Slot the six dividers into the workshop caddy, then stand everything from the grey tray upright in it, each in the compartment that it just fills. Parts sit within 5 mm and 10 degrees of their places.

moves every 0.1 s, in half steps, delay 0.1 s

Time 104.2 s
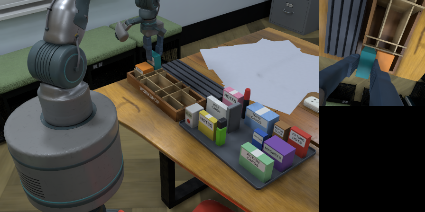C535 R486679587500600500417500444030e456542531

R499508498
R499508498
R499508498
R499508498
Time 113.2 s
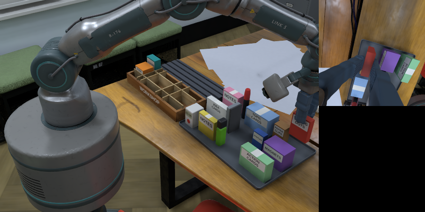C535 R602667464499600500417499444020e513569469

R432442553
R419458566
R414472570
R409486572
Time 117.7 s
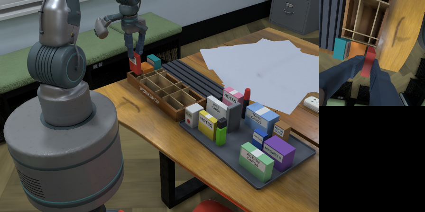C535 R468670574499600499417498444020e445531519

R497508499
R499510498
R501508497
R503506497
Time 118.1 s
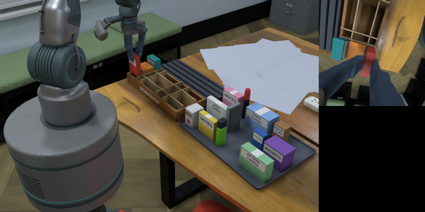C535 R467672574499600499417498444020e445532520

R503506497
R504506499
R502508499
R499508498
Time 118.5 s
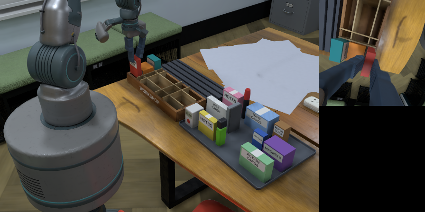C535 R468674574498600499417498444020e446533521

R497510499
R497510499
R499510498
R499508498
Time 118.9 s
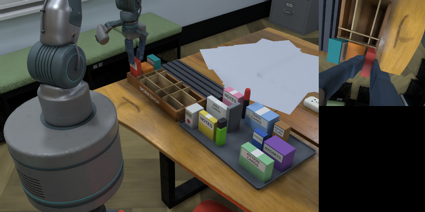C535 R468676574499600499417498444020e447534524

R499508498
R499508498
R499508498
R499508498
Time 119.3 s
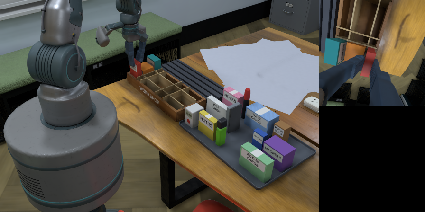C535 R468679574499600499417498444020e447535525

R499508498
R499508498
R499508498
R499508498
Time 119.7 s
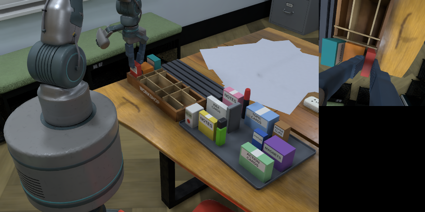C535 R468681574498600499417498444020e448536527

R501508497
R501508497
R499510498
R499510498
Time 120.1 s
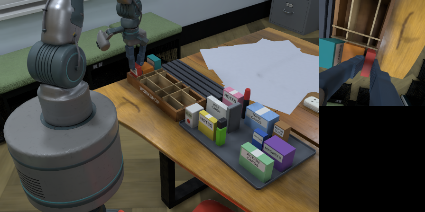C535 R468683574498600499417498444020e449538528

R499508498
R499504498
R499498498
hold
hold
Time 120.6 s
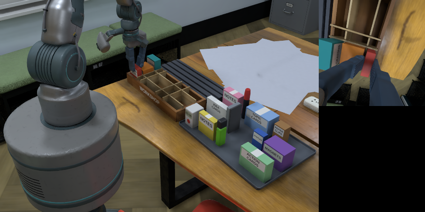C535 R468684574499600499417498444020e449538529

hold
hold
hold
R499498498500500500506
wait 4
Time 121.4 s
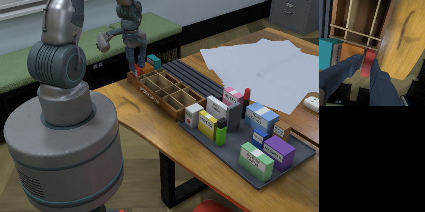C535 R468684574499600499417498444026e449538529

hold
R499484498
R499468496
R504454488
R513450476
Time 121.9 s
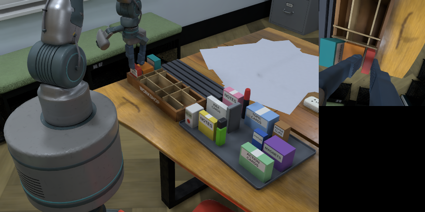C535 R468680574499600499417498444026e448537527

R530454458
R545464435500502500517
R560478416
R568490404
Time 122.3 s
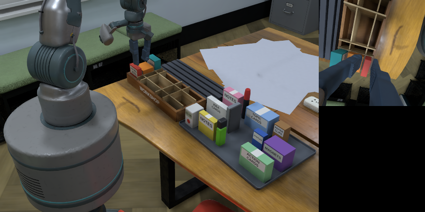C535 R475672564498600500417499444026e448531517

R571496401499500498500
R571498401
R571498401
R571500399
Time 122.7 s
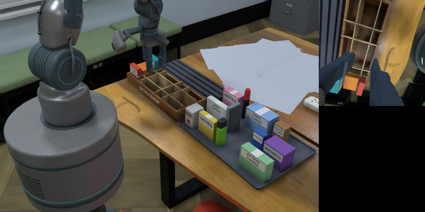C535 R491672543498600501417499444043e455528504

R573500398
R571500399
R571498401
R571498401
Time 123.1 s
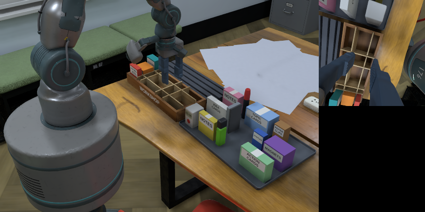C535 R504672525498600501417499444043e460528497

R571498399
R571500399
R571500401
R571498401
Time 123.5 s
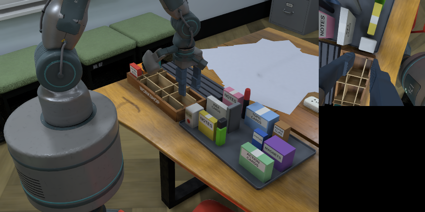C535 R520672503498600501417499444043e469529487

R571498401
R571500401
R569502402
R567504407
